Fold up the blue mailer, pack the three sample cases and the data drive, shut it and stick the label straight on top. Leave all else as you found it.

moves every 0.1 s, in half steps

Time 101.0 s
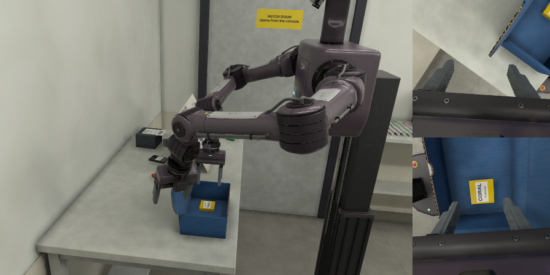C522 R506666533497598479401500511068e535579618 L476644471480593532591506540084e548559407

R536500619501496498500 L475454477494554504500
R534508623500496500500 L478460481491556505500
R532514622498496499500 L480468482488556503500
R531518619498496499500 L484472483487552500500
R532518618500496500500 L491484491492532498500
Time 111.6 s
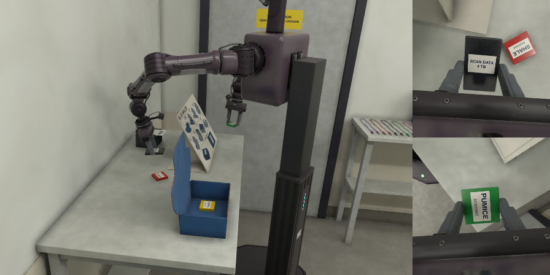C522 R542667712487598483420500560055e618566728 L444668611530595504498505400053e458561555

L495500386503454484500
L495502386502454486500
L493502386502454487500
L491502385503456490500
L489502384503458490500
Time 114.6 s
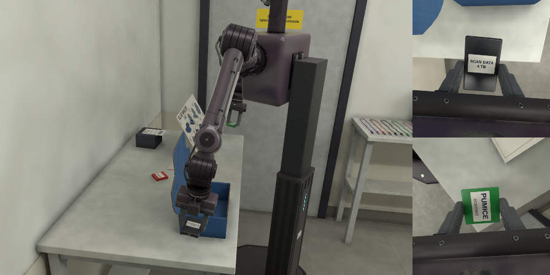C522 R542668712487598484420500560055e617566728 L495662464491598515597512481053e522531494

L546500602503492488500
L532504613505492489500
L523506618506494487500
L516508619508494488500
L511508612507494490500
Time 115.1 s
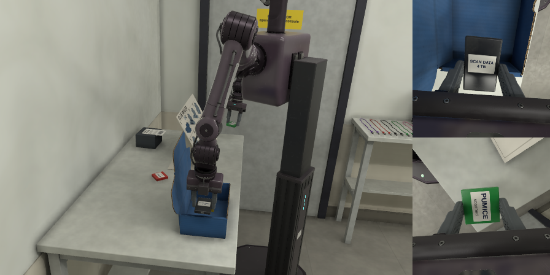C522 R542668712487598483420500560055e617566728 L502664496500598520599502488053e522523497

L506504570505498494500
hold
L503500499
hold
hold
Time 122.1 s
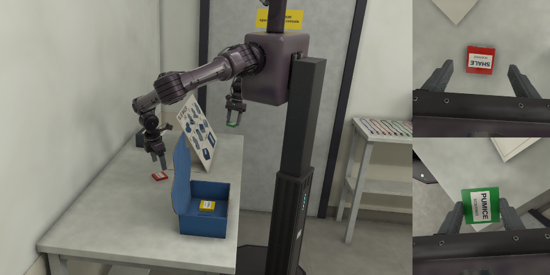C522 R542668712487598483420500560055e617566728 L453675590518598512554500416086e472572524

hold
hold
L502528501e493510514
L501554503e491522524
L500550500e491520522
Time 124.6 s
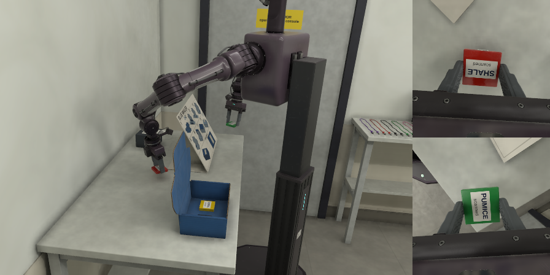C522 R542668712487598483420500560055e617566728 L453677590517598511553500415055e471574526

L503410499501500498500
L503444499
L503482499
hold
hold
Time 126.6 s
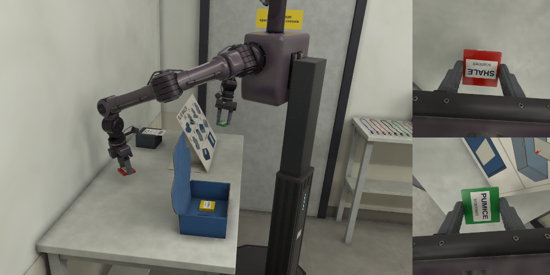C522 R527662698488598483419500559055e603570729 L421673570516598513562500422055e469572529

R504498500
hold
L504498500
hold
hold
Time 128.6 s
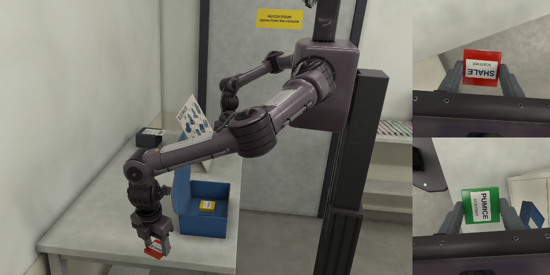C522 R526662602495598480403500526055e585570662 L472673444510598519586500449055e528572428

B454538540
B458534537
B463530533
B469526528
B475521523
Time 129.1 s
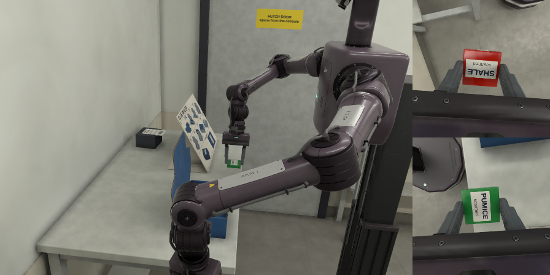C522 R534662569497598480401500513055e585570635 L501672406508598520592501461055e559572395

B481516517
B488510511
hold
hold
hold
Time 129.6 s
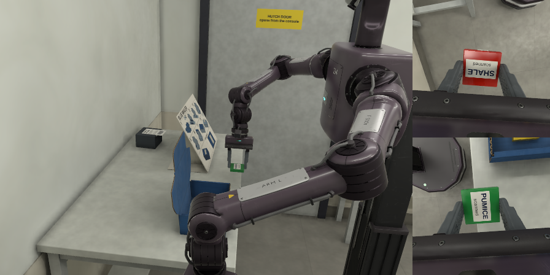C522 R535662563498598480401500511055e585570628 L507672398507598520593500463055e568572387

hold
hold
hold
hold
hold
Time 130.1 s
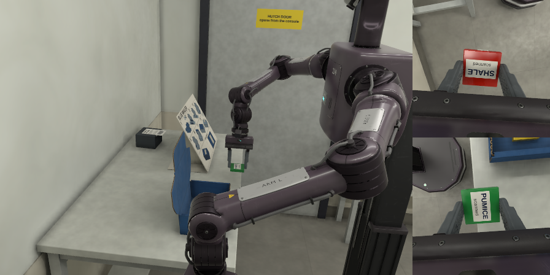C522 R536662563498598480401500511055e585570628 L507672398507598520593500463055e569572387

hold
R472496471498500499500 L499482553498496499500
R443494439496498498500 L495470602499492497500
R430496429 L494472619499490497500
R429498430 L493480621500488500500
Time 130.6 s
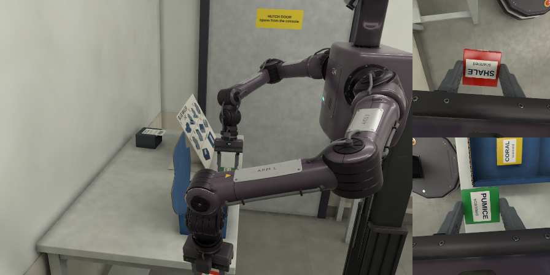C522 R522662551499598478400502510055e574572620 L506667419507598519595499470055e568572388

R434496426500500500500 L495484622499488502500
R442496423 L497486623499488502500
R442506426501502503500 L499482622499488502500
R446516436503504504500e450506423 L497476621499490502500
R469512463e471502450 L496470620500492500500e449510546
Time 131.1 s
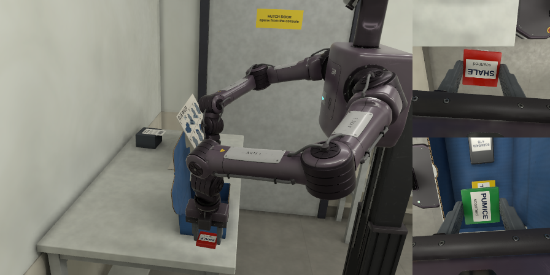C522 R506664531499598479401501511055e556575599 L504663453504598519598500480055e560577395

Re492500485 L494468619500492500500e441494554
L495474622500494500500e438484559
R504500506499500502500 L498482623500494500500e440494569
R503500504 L497496621500494500500e446510580
L496512618502496501500e451516588
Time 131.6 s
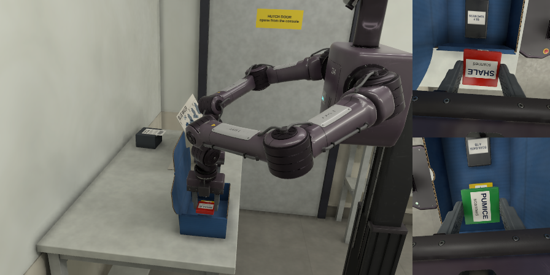C522 R505664531498598479401500511055e556575598 L503659486503598519599500486055e545576412

L495524617502496501500e459522594
L497530607502496501500
L500520564502498501500
L504504520
hold
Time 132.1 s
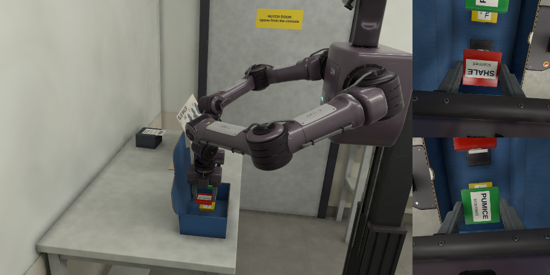C522 R505664532498598479401500511055e556575598 L502664505502598520599500488055e539580429

hold
hold
hold
L500500500
R501498498 L499500497
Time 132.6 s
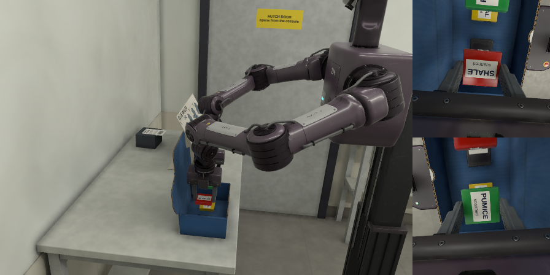C522 R505664531498598479401500511055e556575598 L502664504503598520599500488055e539581429

hold
R503498499
hold
hold
R503538499 L503536499
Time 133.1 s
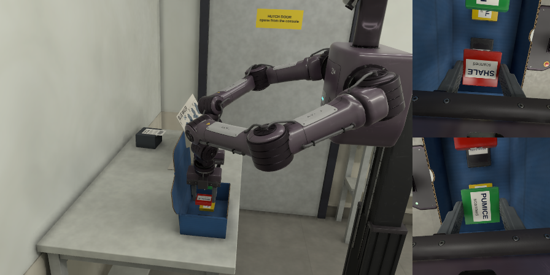C522 R505665531497598479401500512055e555575597 L502665504502598521599500488055e539581429

R504574497 L504574497
R503582495 L504584497
R501572498 L501570498
R504552500 L504550497
R504530500499500502514 L503530499499500502515
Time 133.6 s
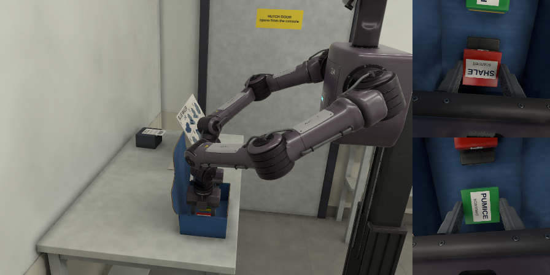C522 R505683531498598479401500511055e556584592 L502683504503598520599500488055e541588433

R503512499500500500513 L504514500500500500513
hold
hold
hold
hold
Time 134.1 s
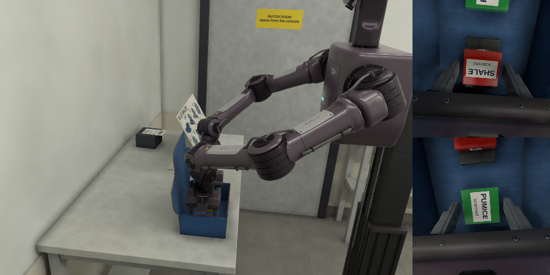C522 R505685530498598479401501511068e556585591 L502685504503598521599500488068e541589434

R504492502 L503492499
R504460502 L503458499
R503424499 L502424501
R501408498e492456521 L503408499
R506412505500500500468e494456522 L507408495500500500468e489460481
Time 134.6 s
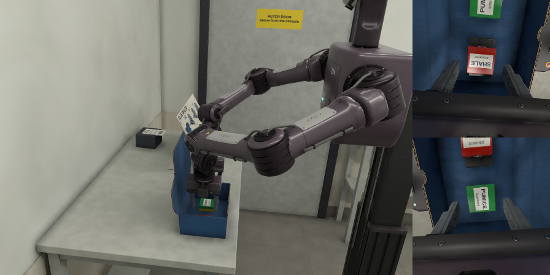C522 R505669531498598479401500511068e556579595 L502669503502598521599500488068e540584430

R517418526497500496500 L514416471503500495500
R528424549493500492500 L521424448507500490500e507458444
R529430560489502490500 L518426435511500487500e510440434
R522428561488502492500e532462558 L510426434512500488500e512428439
R509430564486500493500e529454550 L495430436514498489500e514430449
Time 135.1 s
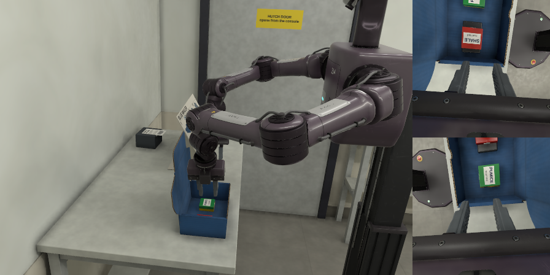C522 R511648545503596471401507512036e563569611 L505648488511595529599493488036e542569413

R496434564481500493500e527460540 L479438441517498488500e516444463
R478442560480502495500e519466525 L463448451518498491500e510468480
R461452554479502497500e505468509 L448458460519498493500e501482498
R442466547479502499500e487480489 L433468468520498496500
R425478540477502502500e473492474 L423478476521498499500e476486535
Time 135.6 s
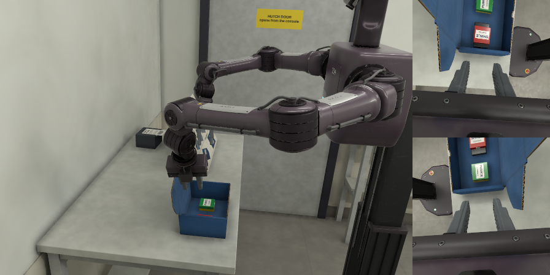C522 R500635560505588452401512512036e567559617 L491636477516588546599488488036e544560408

R416492531478502505500 L412488484522498500500e465486559
R418500523480502506500 L411494491521498501500e456486577
R450502512 L445496494512498503500
R487498505496502503500 L484496497
hold
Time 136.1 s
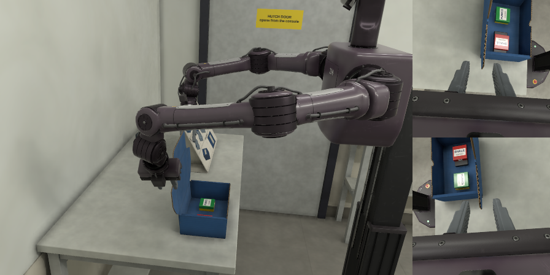C522 R485636565502581442401510511036e559560608 L474635475515582556599490488036e538557419

hold
hold
hold
R502504496
R502502496 L504502502
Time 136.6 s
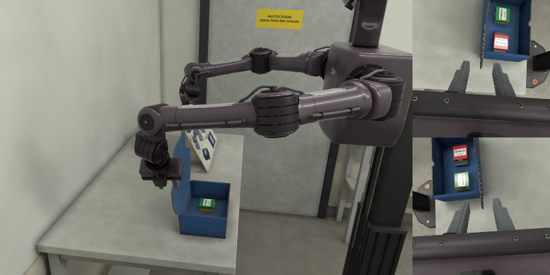C522 R486636564501581442401510512036e559560608 L475635475515582556599490488036e538557419

L506500501
hold
hold
hold
R505518485 L508520515
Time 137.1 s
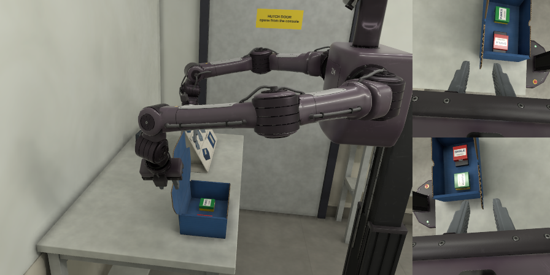C522 R486636564501581442401510512036e559560608 L475636476514582556599490489036e538557419

R507538472 L513540528
R507544468500498500500 L513544533
R506538469 L512538530
R507524481500500500500 L510524516
L506506505
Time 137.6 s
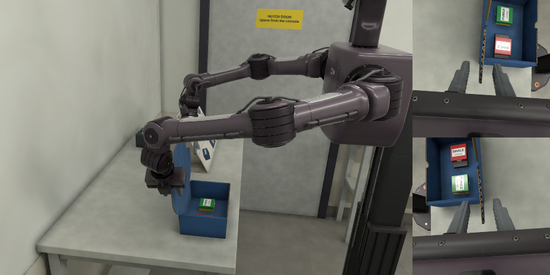C522 R486646557502581442401510511036e558565605 L477646482515582556599490488036e537563421

hold
hold
hold
R503498499500500500464 L503498499501500498464
hold
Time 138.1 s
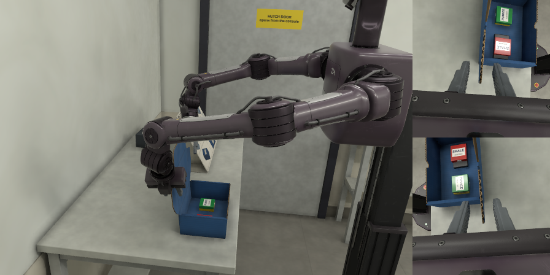C522 R486645558502581442401510511036e558565605 L477645482515581556599490488036e537563422

L504498500
hold
hold
hold
hold
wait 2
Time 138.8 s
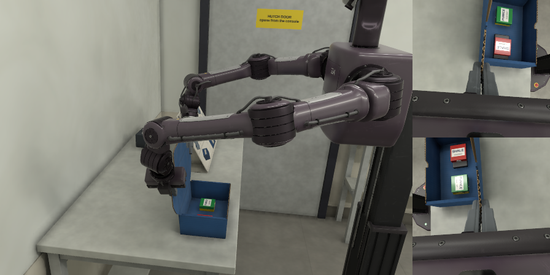C522 R486645558502581442401510511002e558565605 L477645482515581556599490488002e537563422

hold
hold
hold
R507496499 L507496499
R507494499
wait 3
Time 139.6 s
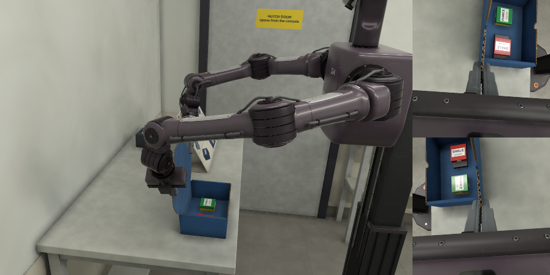C522 R486645557502581442401510511002e558565606 L478645482515581556599490488002e537563421

R512498497503520499500e521506526 L513498500497480501500
R520498496504540500500e548516556 L520498501495460502500
R526496492504546500500 L526496501495452502500
R524494492504546500500 L525496503497452501500
R518496491504548502500 L520496505497454501500
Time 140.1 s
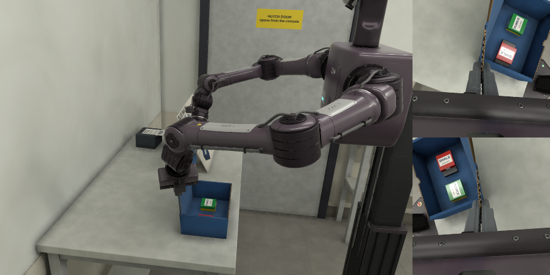C522 R491644557483584448410509543002e571569619 L482645482495584554597491522002e547568405

R516498490502548501500 L516498508497454501500
R514498489502546501500 L516498508496452503500
R515496487502546501500 L518498509496454503500
R516496485502546501500 L520498510496454503500
R516498485502546501500 L519498511496454503500e500502500
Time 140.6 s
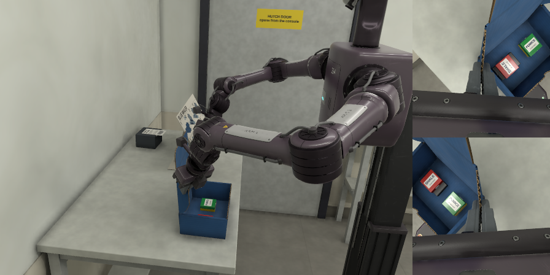C522 R494644554461585464439505579002e580572624 L486644485470585543577495563002e555571398

R514500485502546501500e491506491 L516500512498454504500e494506508
R512500484504546502500 L514500513498454504500
R510500483504546502500 L513500515498454504500
R509500482501546503500 L513500515498456504500
R509500482501546503500 L513500515498456504500
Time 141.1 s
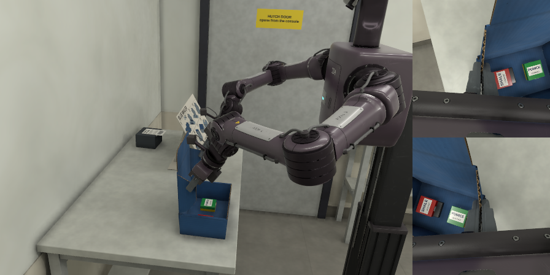C522 R497644549448584488480501598002e576576620 L490644488452585523542499591002e552574402

R509502482501546503500 L513502515498454504500
R507502481501546503500 L510504516498454504500
R509502482500542504500e454520443 L510504516499458506500e465520563
R520510485500524509500 L523512507502474510500e488514530
R536520490500506513500 L538520500502492514500
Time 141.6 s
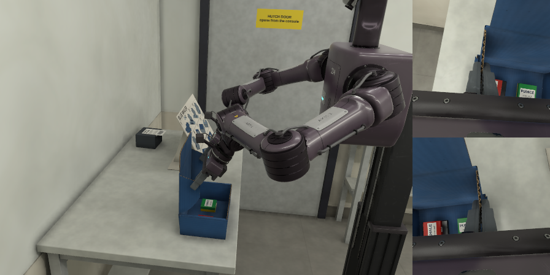C522 R499645545442581511518500598002e566582608 L493645492442581503504500600002e545580415

R547528494498500514500 L548530497502502514500
R547538494497498512500 L549538495504504511500
R539544492497496510500 L541546498504502511500
R532548493497496510500 L534548499502502510500
R528552493497496510500 L529552499502504510500
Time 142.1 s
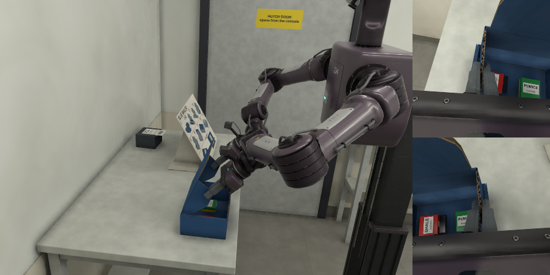C522 R510653543429570511519503598003e571580614 L504653491429570505504496600003e549578408

R524556496497494510500 L526554501502506510500
R520556496497494510500 L521554501502504510500
R515552501497494510500 L516550499499504511500
R510534503498494504500 L510530498
hold
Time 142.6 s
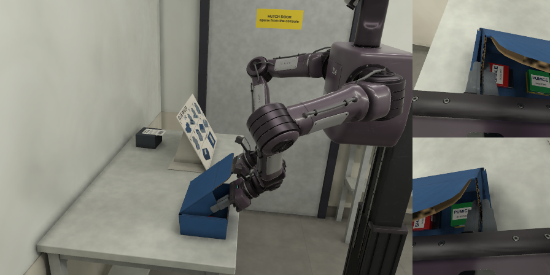C522 R514663543421560510517505598003e557569603 L508664490421560509507494600002e537567423

L504504500
R504508502
hold
R504508502499498497514
hold
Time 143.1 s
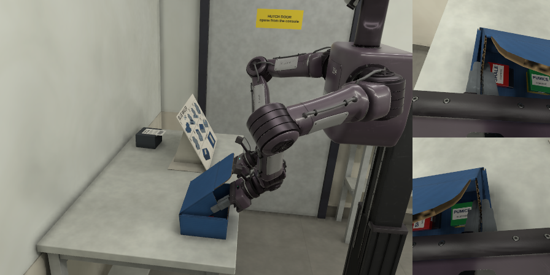C522 R515664543421560510517505598002e557569603 L509664490421561509507494600002e537567423

hold
hold
hold
hold
R507496499
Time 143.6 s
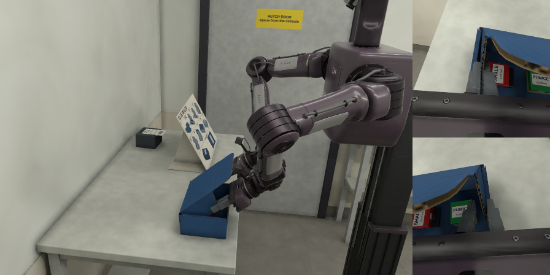C522 R515665543421561509516506599016e557569603 L509664490421561509507495600002e537568422

R536474495
R563456497501500498500
R557466530503500490500
R536486568504496482500e550462571
R522498593504494478500e565448578
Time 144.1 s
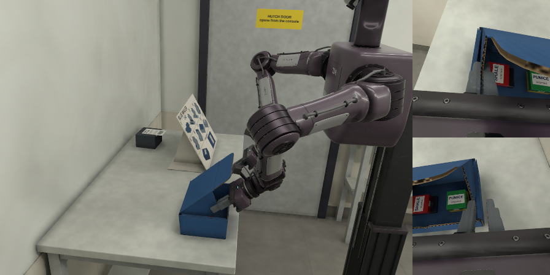C522 R526658549426567509515503599016e564563613 L509664490421561509507495600002e537568422

R515506594502492477524e590462585
R502514565496480480500e590474572
R487518532489466486500e578486551 Le500500500
R479514512485460490500e572500539
R478508505482458496500e565506531
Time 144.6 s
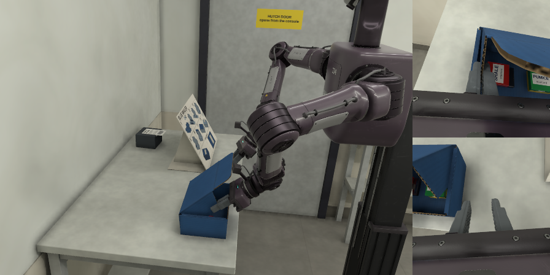C522 R525661564438578489492508599039e586556630 L509664490422561508507495600002e537567423

R479500499482458500500e554512522
R478492494482458505500e542516514
R480488490482456509500e531512510
R481484489483456512500e520516505
R480478486483458516500e514520502
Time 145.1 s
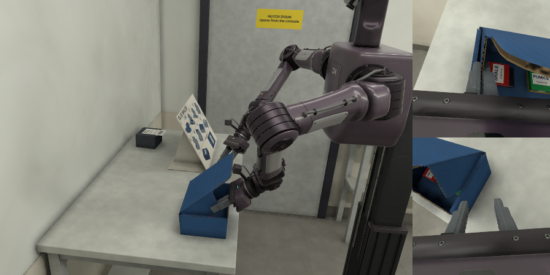C522 R519659563446570452452521585040e598560634 L509664490421561508507495600002e537567423

R482474482482458520500e503518499 Le503506493
R485470484482460524500e495514497
R485466484481462526500e489516495
R488464483481462531500e479514492 Le506508492
R493466483482462533500e472514489
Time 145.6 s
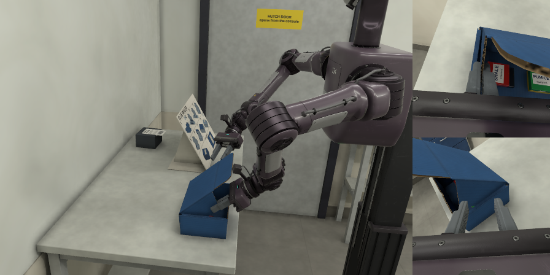C522 R514651559456547423419517556040e597564633 L509664490421561508507495600002e537567423

R495466482483466536500e472516489
R499464484483468541500
R502466486482468542500
R506470487481470544500
R511474486482474547500
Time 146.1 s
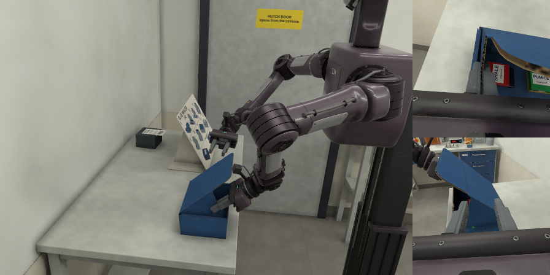C522 R513642556471518406404489527040e590570630 L509664490421561508507495600002e537567423

R516476485484474548500
R520480485484476548500
R525486485483478549500
R532494484482478551500
R535498483482480551500
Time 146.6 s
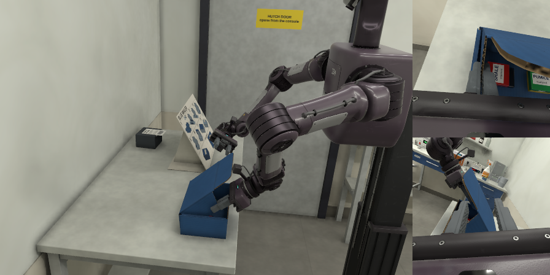C522 R519638552492494401416447510040e586583624 L509664490421561508507495600002e537567423

R538504481483482549500
R541508475485482546500
R530502461491490529500
R514492449
R507488444499500502500
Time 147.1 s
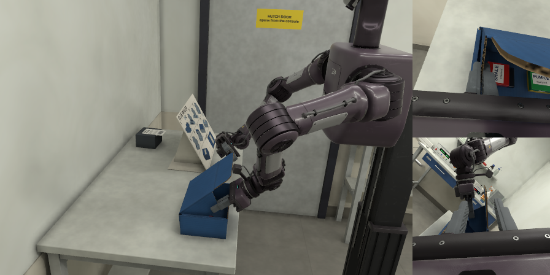C522 R527639544507483402436424508040e583591618 L509664490421561508507495600002e537567423

R505490447
R505494467
R503496488500500500460
R503498499
hold
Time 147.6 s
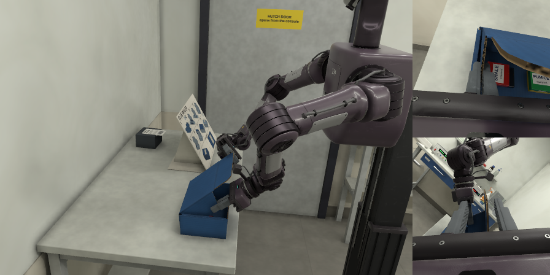C522 R527637536507483402436423509040e580589617 L509664490421561508507495600002e537567423

hold
hold
hold
L501500498501500498500
hold
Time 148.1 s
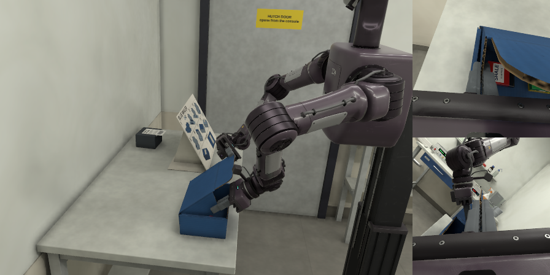C522 R527637536507483402437423509002e580589617 L509665490421561509507495600002e537567424

hold
hold
L501500498501500498514
hold
hold
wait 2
